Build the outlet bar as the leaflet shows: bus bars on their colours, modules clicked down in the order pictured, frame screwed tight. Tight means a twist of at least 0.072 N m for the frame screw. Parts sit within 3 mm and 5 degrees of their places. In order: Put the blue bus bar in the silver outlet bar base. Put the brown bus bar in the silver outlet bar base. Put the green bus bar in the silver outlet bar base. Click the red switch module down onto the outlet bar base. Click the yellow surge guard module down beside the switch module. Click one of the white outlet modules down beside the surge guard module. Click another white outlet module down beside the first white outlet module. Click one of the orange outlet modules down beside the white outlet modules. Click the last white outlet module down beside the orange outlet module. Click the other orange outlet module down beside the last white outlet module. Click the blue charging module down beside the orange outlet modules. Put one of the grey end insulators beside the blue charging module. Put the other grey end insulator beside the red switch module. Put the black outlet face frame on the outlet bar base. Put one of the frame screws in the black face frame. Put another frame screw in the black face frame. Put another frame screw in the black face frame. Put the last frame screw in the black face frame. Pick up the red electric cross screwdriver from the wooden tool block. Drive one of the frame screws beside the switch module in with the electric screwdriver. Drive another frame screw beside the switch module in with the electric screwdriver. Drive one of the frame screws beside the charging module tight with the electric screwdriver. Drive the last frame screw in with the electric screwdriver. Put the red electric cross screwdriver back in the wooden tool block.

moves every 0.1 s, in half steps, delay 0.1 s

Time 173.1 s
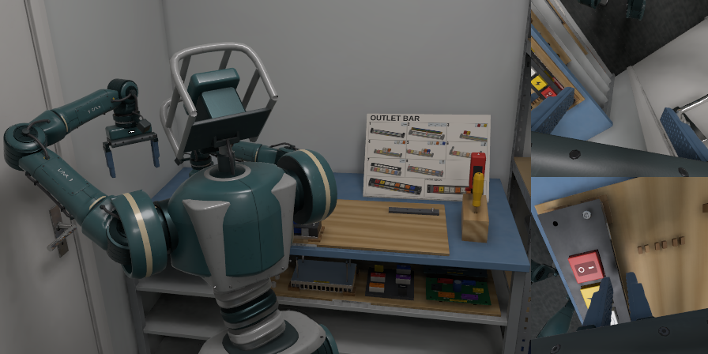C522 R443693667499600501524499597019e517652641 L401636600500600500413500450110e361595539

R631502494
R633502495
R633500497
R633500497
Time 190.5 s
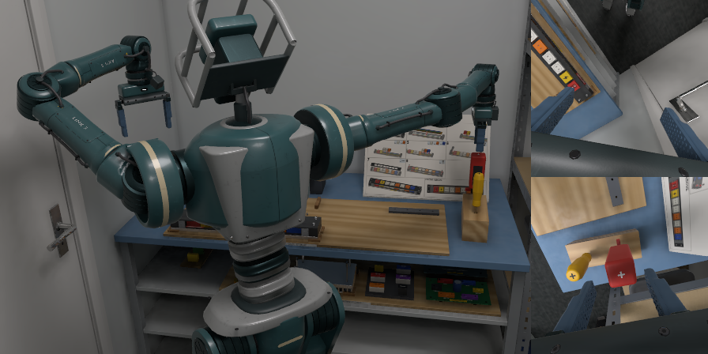C522 R649650649500600500526500596062e603600589 L411610606500600500413500450110e371569545

hold
hold
hold
hold
R503540503500504500500
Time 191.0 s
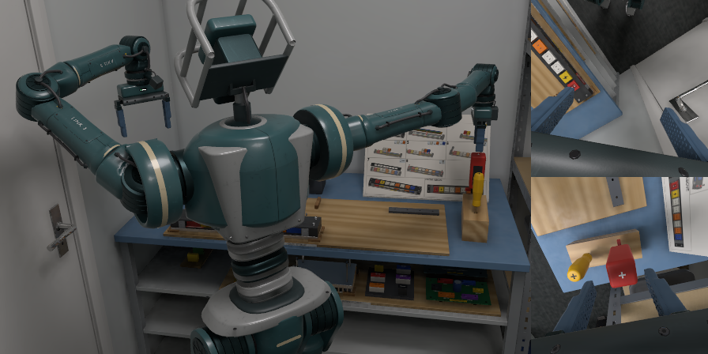C522 R649650649500600500526500596062e603600589 L411610606500600500413500450110e371569545

R509580504500508500500
R507598504
R502590500
R498570500
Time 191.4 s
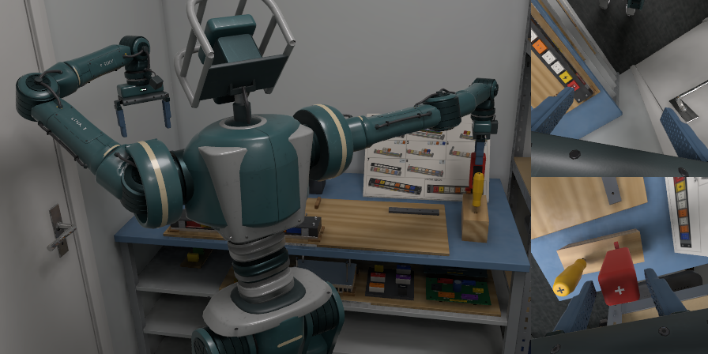C522 R650665649500600500530500595062e603605591 L411610606500600500413500450110e371569545

R500546500
R500526500
R500514500500500500460
R500504500500500500460
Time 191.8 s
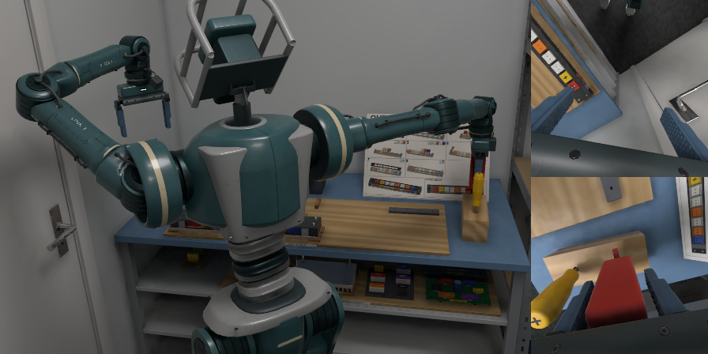C522 R650674649500600500530500595062e603607592 L411610606500600500413500450110e371569545

R500500500500500500460
R500500500500500500460
R500500500500500500460
R500500500500500500490
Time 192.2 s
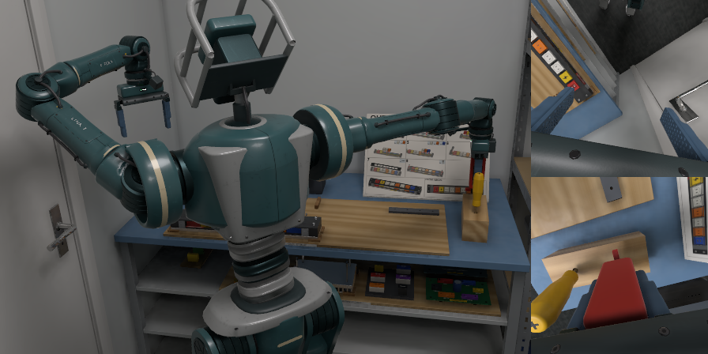C522 R650675649500600500530500595042e603607592 L411610606500600500413500450110e371569545

R500496500500500500490
R500470500500500500490
R500438500
R500410500
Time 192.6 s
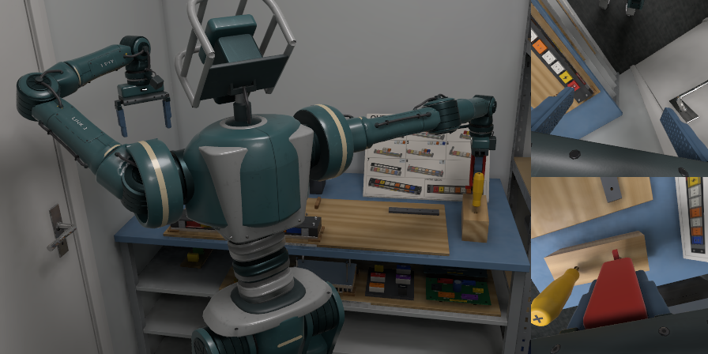C522 R650669649500600499530500595042e603605591 L412610606500600500413500450110e371569545

R493402502e500480492
R453432513
R408474522
R378498525500498500500
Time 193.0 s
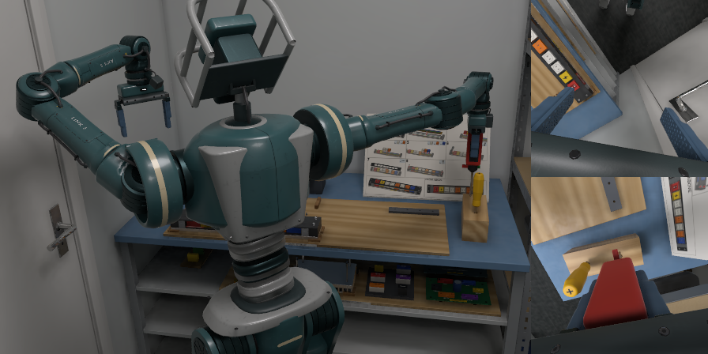C522 R641655652501600500530500595042e603601586 L411610606500600500413500450110e371569545

R371500521
R368500518e503496480
R367500514
R365500511499498504500
